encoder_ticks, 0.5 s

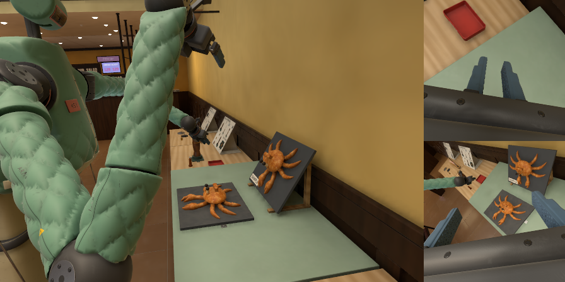R joints 41 43 1 133 -83 86 20, 586 -228 1520, 36 82 -45, 79 -52 -32, 110. L joints 81 84 -110 118 25 -67 -76, 647 637 1060, 50 50 -71, 70 -71 0, 24. Torso joints 910. Camera 527 -973 1469, 9 97 -24, 99 -11 -6
2515,2535,2055,3560,1103,3028,2273,110,2967,3004,795,3389,2328,1286,1178,24,910

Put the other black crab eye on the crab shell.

done
